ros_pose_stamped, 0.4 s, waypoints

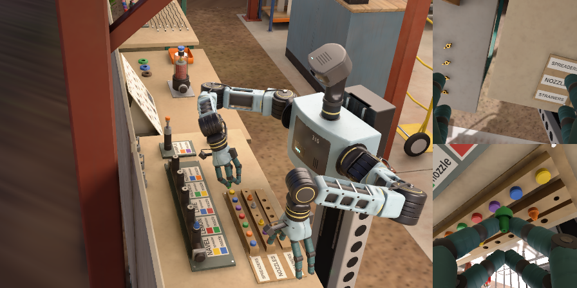R 366 -72 1009, -27 33 -90, -79 -62 1, 5, tips 19 -11 130, 19 10 131, -19 5 129, -19 -6 129. L 463 401 1126, 0 0 -100, 0 -100 0, 112, tips 19 66 131, 19 -66 131, -19 -66 131, -19 66 131. Base. Camera 1113 1166 2076, -40 -74 -54, -89 45 5
right_pose: {position: {x: 0.3662, y: -0.0722, z: 1.0086}, orientation: {x: -0.877, y: 0.427, z: 0.199, w: 0.092}}
right_gripper: {position: 0.0053}
right_thumb: {thumb_x: 0.0186, thumb_y: -0.0114, thumb_z: 0.1302}
right_index: {index_x: 0.0186, index_y: 0.0101, index_z: 0.1309}
right_middle: {middle_x: -0.0186, middle_y: 0.0054, middle_z: 0.1290}
right_ring: {ring_x: -0.0186, ring_y: -0.0055, ring_z: 0.1289}
left_pose: {position: {x: 0.4629, y: 0.4010, z: 1.1258}, orientation: {x: -1.000, y: -0.001, z: 0.001, w: 0.001}}
left_gripper: {position: 0.1117}
left_thumb: {thumb_x: 0.0186, thumb_y: 0.0661, thumb_z: 0.1310}
left_index: {index_x: 0.0186, index_y: -0.0661, index_z: 0.1310}
left_middle: {middle_x: -0.0186, middle_y: -0.0661, middle_z: 0.1310}
left_ring: {ring_x: -0.0186, ring_y: 0.0661, ring_z: 0.1310}
base: {forward: 0.0000, left: 0.0000, turn_left: 0.000}

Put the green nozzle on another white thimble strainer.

right_pose: {position: {x: 0.4747, y: -0.0394, z: 1.0355}, orientation: {x: -0.877, y: 0.428, z: 0.196, w: 0.095}}
right_gripper: {position: 0.0000}
right_thumb: {thumb_x: 0.0186, thumb_y: 0.0029, thumb_z: 0.1233}
right_index: {index_x: 0.0186, index_y: -0.0138, index_z: 0.1179}
right_middle: {middle_x: -0.0186, middle_y: -0.0120, middle_z: 0.1191}
right_ring: {ring_x: -0.0186, ring_y: 0.0118, ring_z: 0.1190}
left_pose: {position: {x: 0.4625, y: 0.4009, z: 1.1259}, orientation: {x: -1.000, y: -0.001, z: 0.001, w: 0.000}}
base: {forward: -0.0003, left: 0.0000, turn_left: 0.000}
